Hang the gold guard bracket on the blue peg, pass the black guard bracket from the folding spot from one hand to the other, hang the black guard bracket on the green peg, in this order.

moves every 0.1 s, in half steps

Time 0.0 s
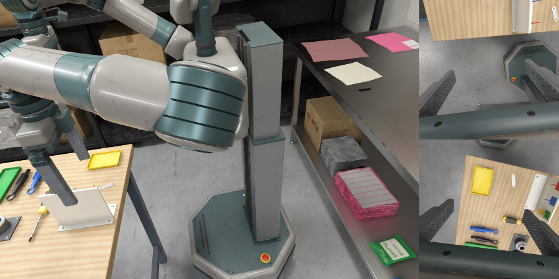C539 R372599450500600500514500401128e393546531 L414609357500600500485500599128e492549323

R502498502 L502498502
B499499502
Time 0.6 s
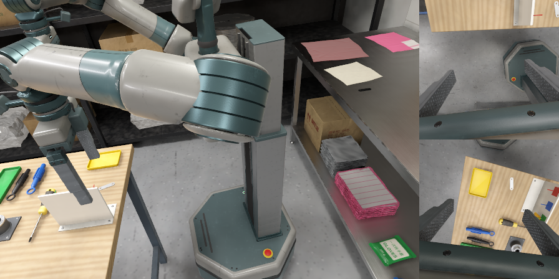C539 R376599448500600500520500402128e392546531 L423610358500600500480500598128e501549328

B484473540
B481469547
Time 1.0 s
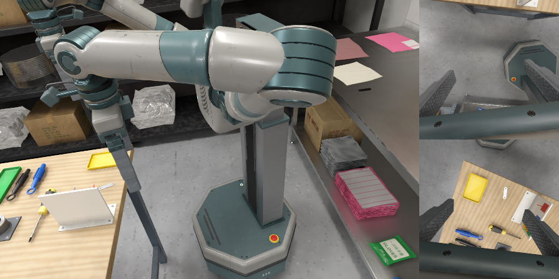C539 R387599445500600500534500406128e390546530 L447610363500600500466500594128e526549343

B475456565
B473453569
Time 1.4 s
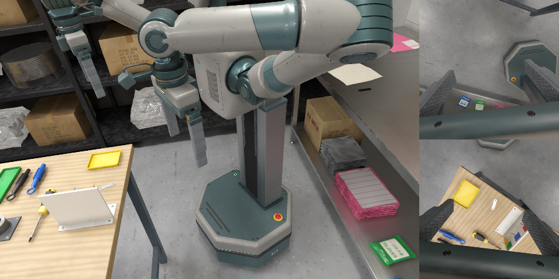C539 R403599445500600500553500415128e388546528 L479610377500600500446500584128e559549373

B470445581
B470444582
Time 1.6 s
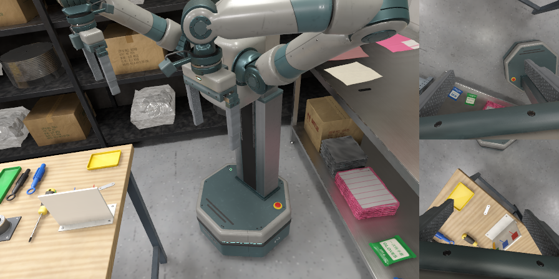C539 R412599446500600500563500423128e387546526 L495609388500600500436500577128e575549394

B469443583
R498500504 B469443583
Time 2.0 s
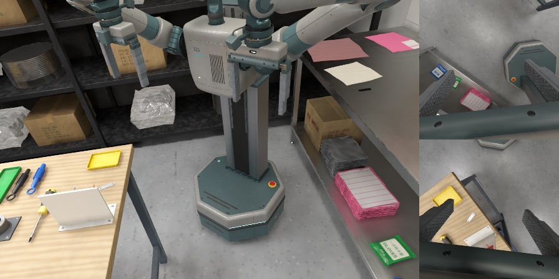C539 R429599451500600500581500441128e385546523 L525609416500600500419500559128e601549441

B470446579
B471448576
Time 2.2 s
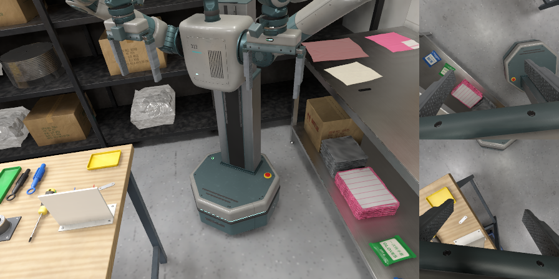C539 R437599455500600500587500451128e384546521 L536609431500600500413500549128e608549466

B472451572
B474454568
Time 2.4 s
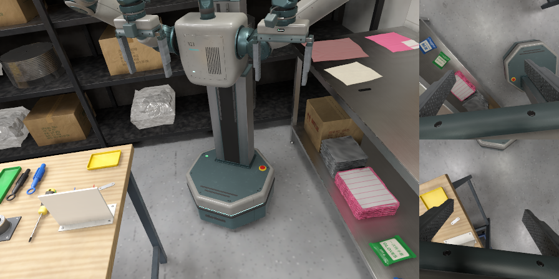C539 R443599459500600500592500461128e384546519 L544609447500600500408500539128e613549490

B476457563
B478461557
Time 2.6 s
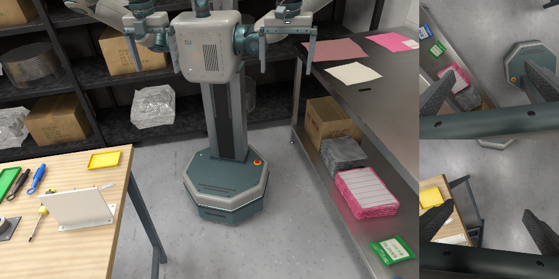C539 R447599463500600500595500467128e384546518 L549609457500600500405500532128e614549510

B480466551
B483471544
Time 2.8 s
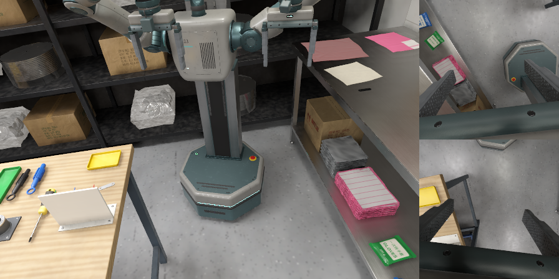C539 R452599467500600500597500477128e384546516 L554609472500600500403500523128e614549527

B485476537
B488481529
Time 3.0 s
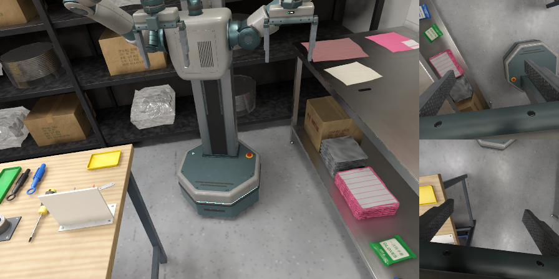C539 R455599470500600500598500482128e384546515 L556609480500600500402500518128e614549540

B491486521
B494491513
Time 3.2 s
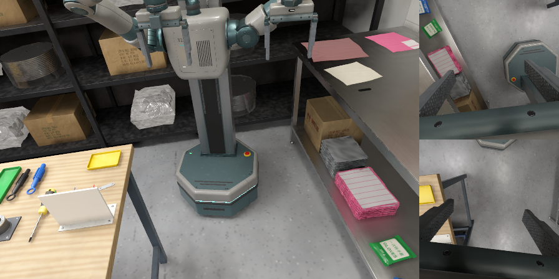C539 R456599472500600500599500484128e384546515 L557609484500600500401500515128e613549547

hold
hold
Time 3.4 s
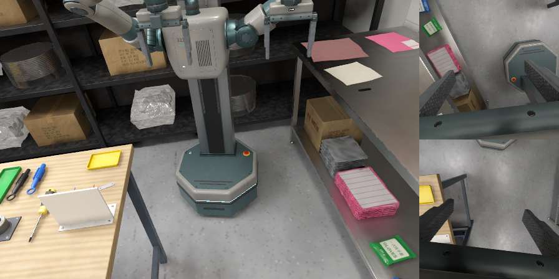C539 R456599472500600500599500485128e384546515 L557609485500600500401500515128e612549550

hold
hold
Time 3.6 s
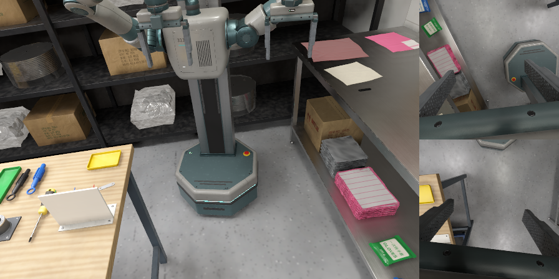C539 R457599472500600500599500485128e384546515 L558610484500600500401500515128e612549549

hold
hold
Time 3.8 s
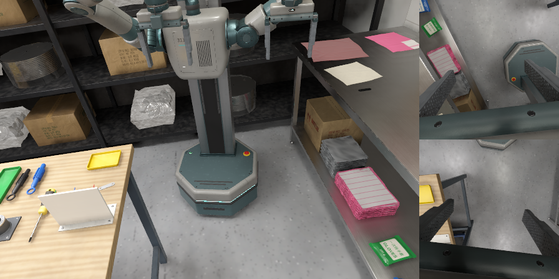C539 R456599472500600500599500485128e384546515 L557609485500600500401500515128e612549549

R496514498498508494500
R496532490496514488500
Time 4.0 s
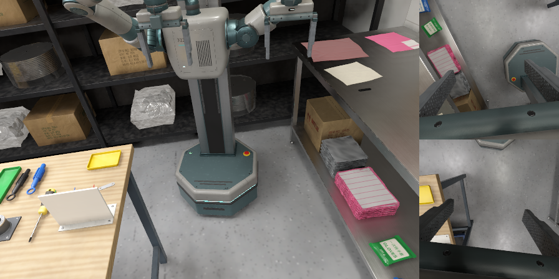C539 R456600472501600500599499483128e384546515 L557609485500600500401500515128e612549549

R492554480492524482500
R490566476490532476500
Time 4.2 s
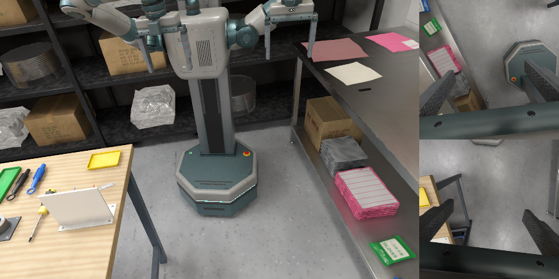C539 R456604470506600498597493477128e380548514 L557610485500600500401500515128e612549549

R489572474489536472500
R487574472489538468500e422544504
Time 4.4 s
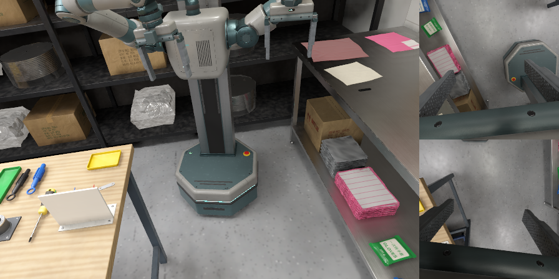C539 R455610467513599494593485467128e374552514 L557609485500600500401500515128e612549549

R485574470491538468500
R481572470491540466500
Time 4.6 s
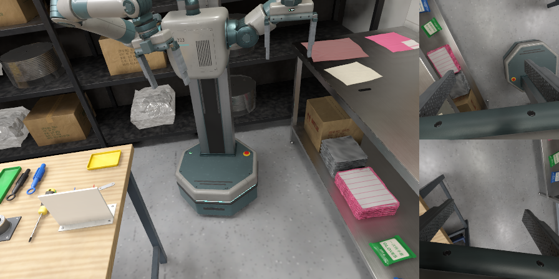C539 R454616465521597489588476458128e368555515 L557609485500600500401500515128e612549549

R479568468491538466500
R475564468493538466500
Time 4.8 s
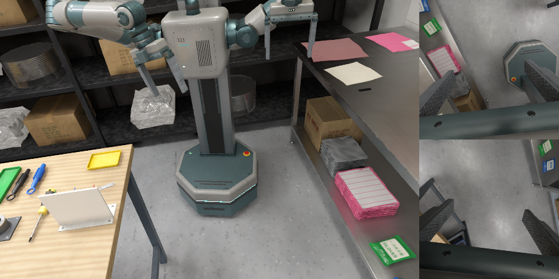C539 R453621463527595485582470452128e362559516 L557609485500600500401500515128e613549549

R471560469493538466500
R469558469493538466500
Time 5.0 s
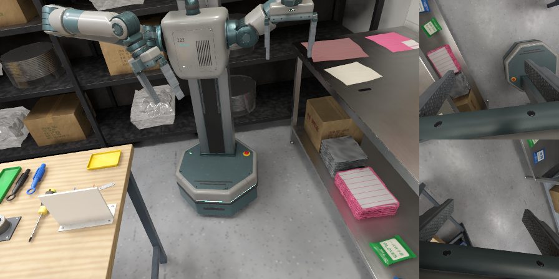C539 R450627459535591479571460442128e356564517 L557609485500600500401500515128e613549549

R465556469493538466500e429554527
R463552467495538466500e431554529
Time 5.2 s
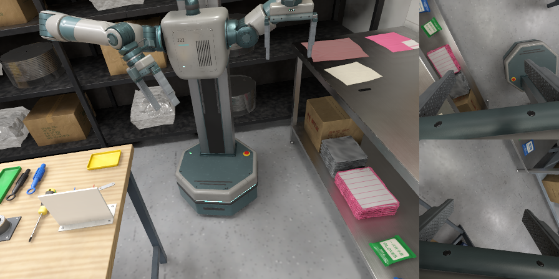C539 R448631456541587474560452436128e350568519 L557609485500600500401500515128e613549549

R459548467495538464500e435554531
R457544467495536464500
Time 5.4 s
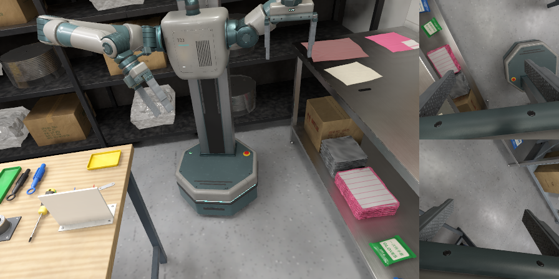C539 R445635453546583468548446431128e344572522 L557609485500600500401500515128e613549549

R453544467497536464500
R451540467497536464490
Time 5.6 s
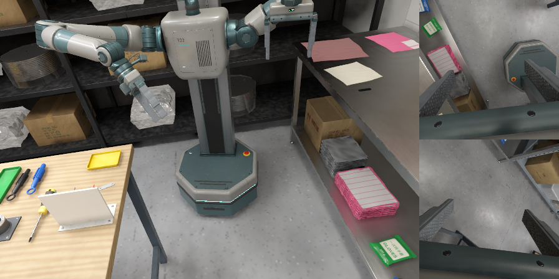C539 R441639450551578463536442427128e339576524 L557609485500600500401500515128e613549549

R449538467497538464500
R447536467497538464474
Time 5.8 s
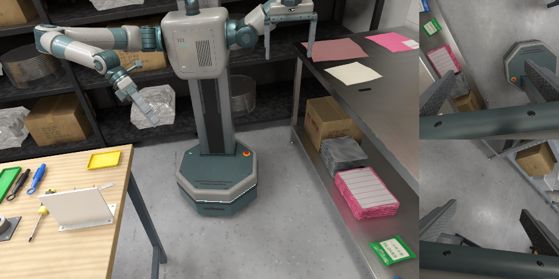C539 R437642447554572457522438425104e334581527 L557609485500600500401500515128e612549549

R443534467499538464500
R441530467499536466471
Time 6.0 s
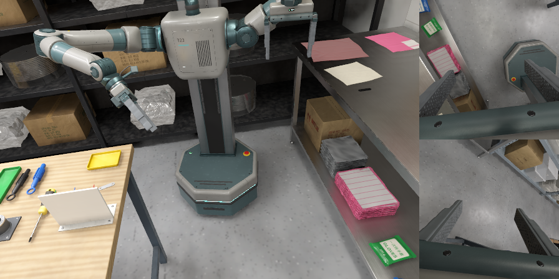C539 R433645445556567451508437423083e330586530 L557609485500600500401500515128e612549549

R439528465499536466500
R437526465501538466481
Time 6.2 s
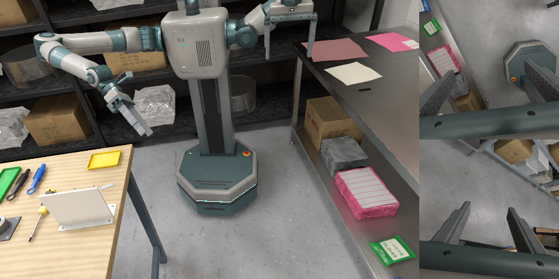C539 R428647442557562445495436423054e327590533 L557609485500600500401500515128e612549549

R433524465501538464500
R431522467501538464495e465568535
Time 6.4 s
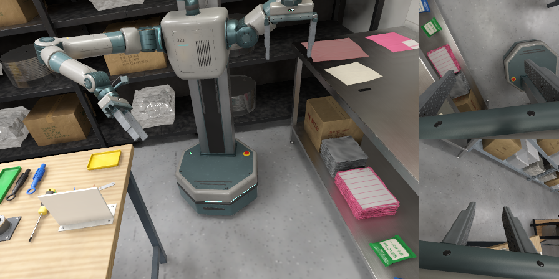C539 R423649439556556440480438424044e324595535 L557609485500600500401500515128e612549549

R427522467501538464500e465572539
R427518467501538466500e469576537
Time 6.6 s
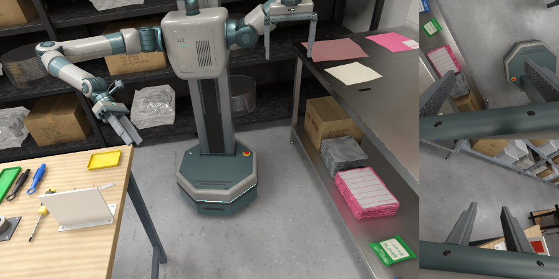C539 R417651436555551434467441426045e321601538 L557609485500600500401500515128e612549549

R423518466501538466500e473580535
R421514464501540466500e475582534
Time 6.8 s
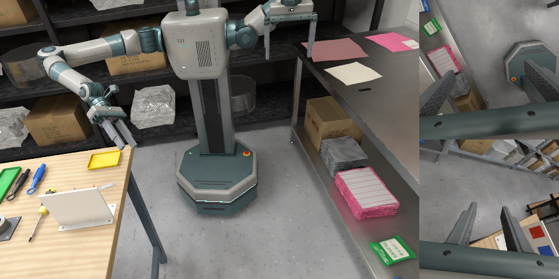C539 R411653433553547429454445430045e319607541 L557609485500600500401500515128e612550549

R419514464501540466500e481578534 Le498494496
R417514466503540466500
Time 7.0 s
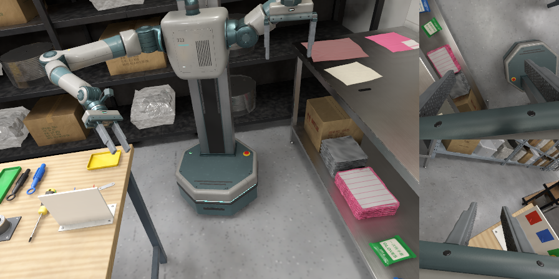C539 R407654431550544425445449434045e317613544 L557609485500600500401500515128e612549549

R415510466503540466500
R413508466503540466500
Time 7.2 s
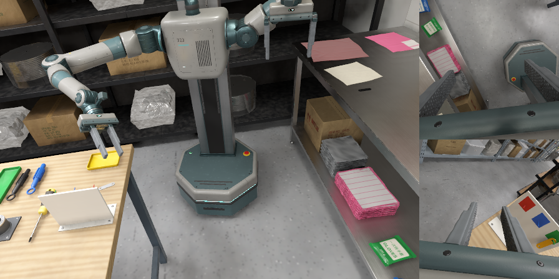C539 R398655427544539419431457441045e316618547 L557609485500600500401500515128e612549549

R411508466503540466500
R409506466503540468500
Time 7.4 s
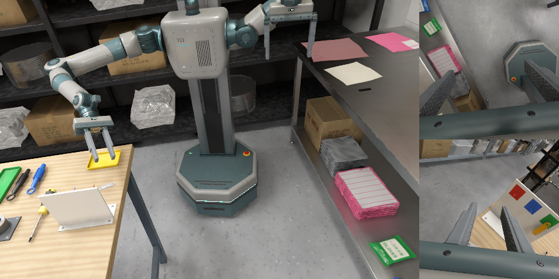C539 R391656424539537415422465449045e315623549 L557609485500600500401500515128e612549549

R407506466505540468500
R407504468505540468500e500540514
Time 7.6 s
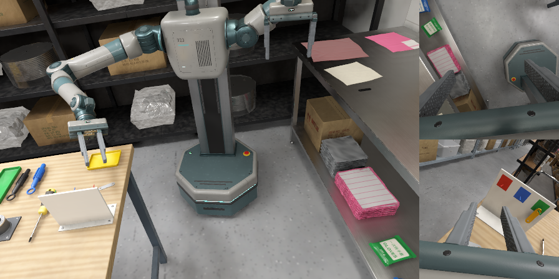C539 R384656421533535412414473457045e315628551 L557609485500600500401500515128e612549549

R405504468505542468500e502538510
R405502468505542470500e504532504
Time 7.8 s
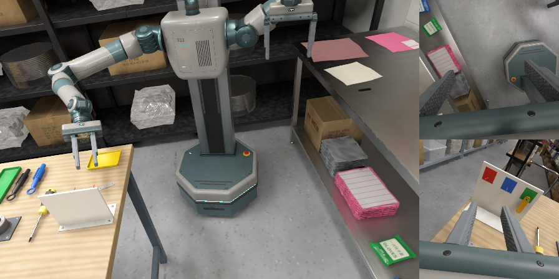C539 R378657419527534410409479464045e315630552 L557609485500600500401500515128e612549549

R405500468505542470500e506528498
R409500470505540472500
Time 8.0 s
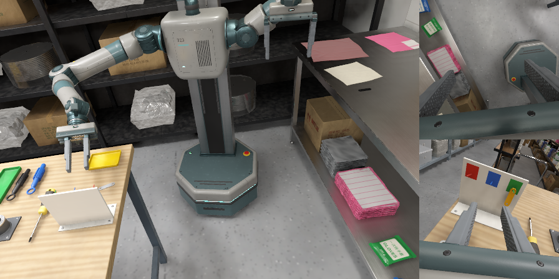C539 R369657416518534408403490477045e315633552 L557609485500600500401500515128e612549549

R420500476504534476500
R438500483502526480500
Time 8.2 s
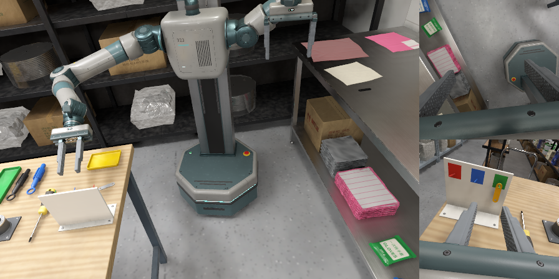C539 R363657413512534407401496486045e315634552 L557609485500600500401500515128e612549549

R460498489
hold
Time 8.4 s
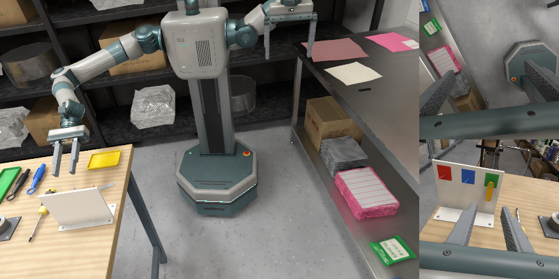C539 R360657412509534406400500490045e315635552 L557609485500600500401500515128e612549549

R492498500500504498500
hold
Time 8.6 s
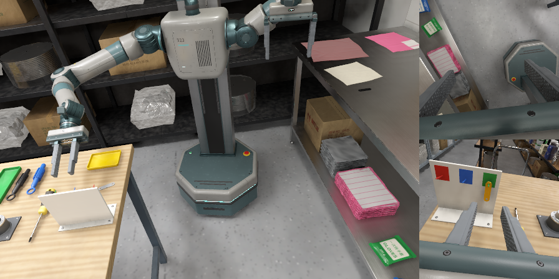C539 R359657412509534406400500491045e316635552 L557609485500600500401500515128e612549549

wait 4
R502496504
R502494504
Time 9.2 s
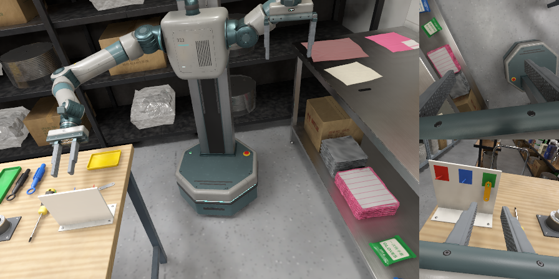C539 R359657412508534406400501491045e316636552 L557609485500600500401500515128e612549549

hold
hold
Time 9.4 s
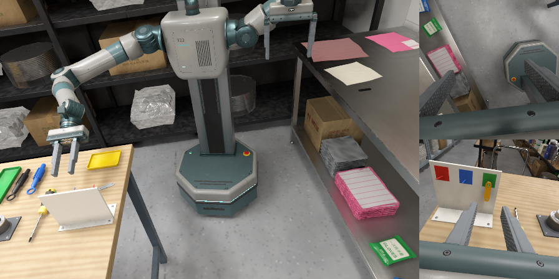C539 R359657413508534406400501491045e316635552 L557609485500600500401500515128e612549549

hold
hold
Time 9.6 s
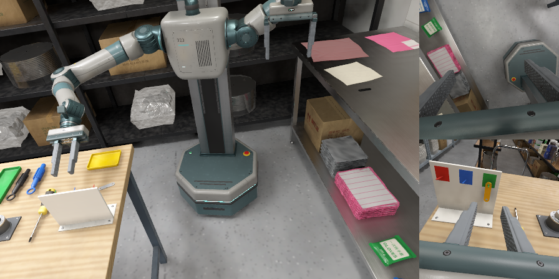C539 R359657413508534406400501491045e316635552 L557609485500600500401500515128e612549549

R504504482500500500496
R507510460500500500492
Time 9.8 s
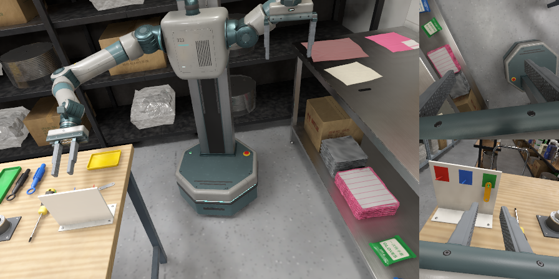C539 R359657411508534406400501491036e316636551 L557609485500600500401500515128e612549549

R511516438
R511520426500500502495
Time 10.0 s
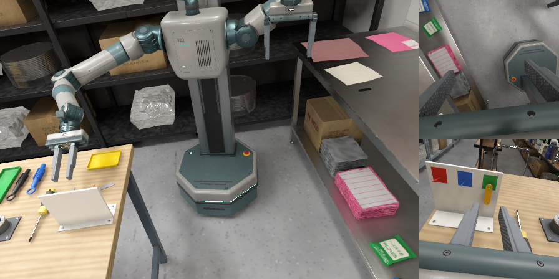C539 R360659406508534406400501491031e318637547 L557609485500600500401500515128e612549549

R512522420e541512427
R512522420500502502497e546508423
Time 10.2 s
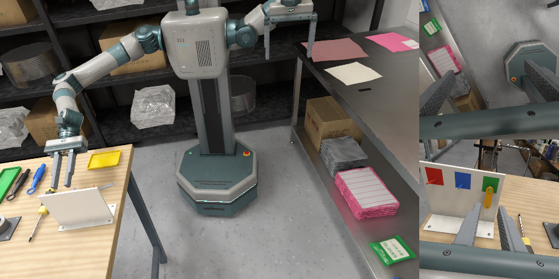C539 R361661399508534406400500491028e321638542 L557609485500600500401500515128e612549549

R511518428
R509512440500502500497
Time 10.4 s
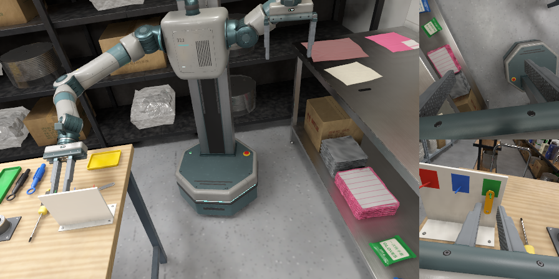C539 R362662393508534406400500492025e324638537 L557609485500600500401500515128e612549549

R507508452
R505504462
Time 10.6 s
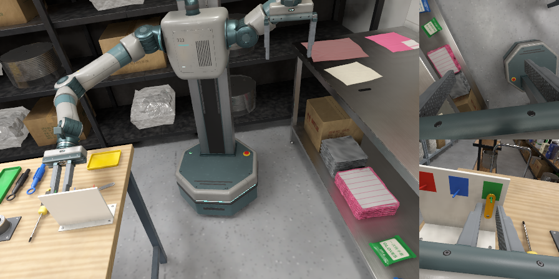C539 R362663390508534406400500492026e327639533 L557609485500600500401500515128e612549549

R502502476
hold
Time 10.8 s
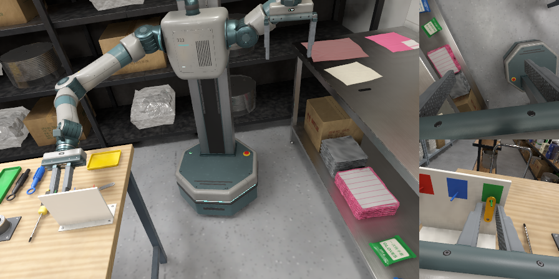C539 R363664387507534406400500492026e328639531 L557609485500600500401500515128e612549550

R500498496
R500498500500500500475
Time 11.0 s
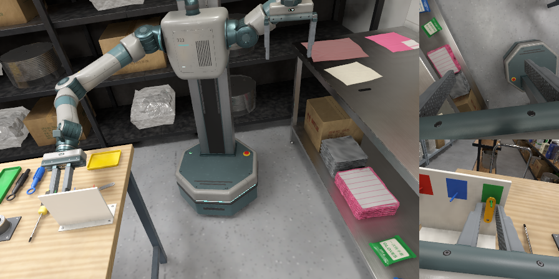C539 R363664387507534406400500492020e329639530 L557609485500600500401500515128e612549550

hold
hold
hold
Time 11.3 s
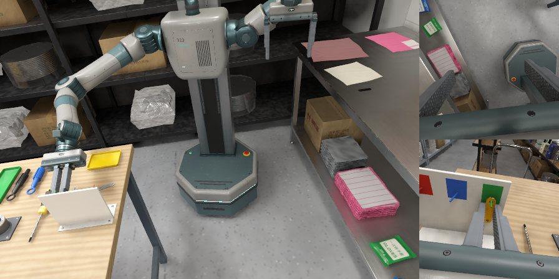C539 R363664387507535406400500492015e329639530 L557609485500600500401500515128e612549550

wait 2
R500492514
R500488524
